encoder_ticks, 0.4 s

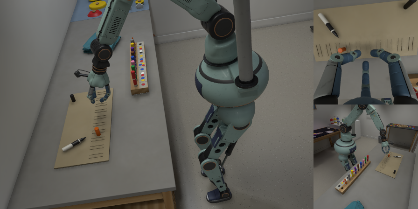R joints -11 34 106 -15 16 148, 551 93 911, 33 1 -94, -52 -83 -19, 28, tips 0 -22 147, 19 11 147, -19 11 147. Torso joints 300. Base. Camera 226 1161 1720, 4 -77 -64, -99 5 -13
1927,2430,3256,1878,2227,3727,28,0,-22,147,19,11,147,-19,11,147,300,0,0,2048

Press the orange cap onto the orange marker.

1837,2592,2981,1994,2505,3660,28,0,-21,147,19,11,147,-19,11,146,300,0,0,2048
